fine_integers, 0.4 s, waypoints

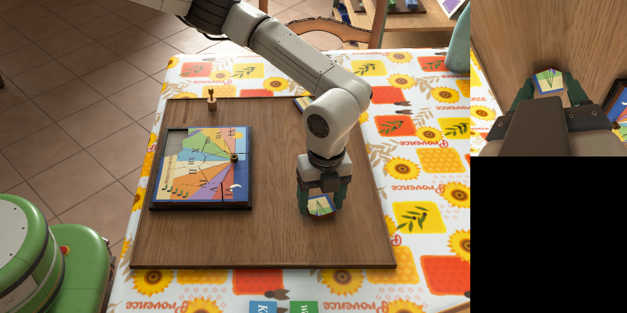R 854 -130 29, 0 0 -100, -98 -19 0, 64. Base. Camera 730 -780 759, -5 74 -68, 100 3 -4
85379,-13020,2854,24217,-20001,27,6412,0,0,0

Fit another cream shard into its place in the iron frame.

85397,-13020,2837,24218,-20006,35,2412,4,2,-1
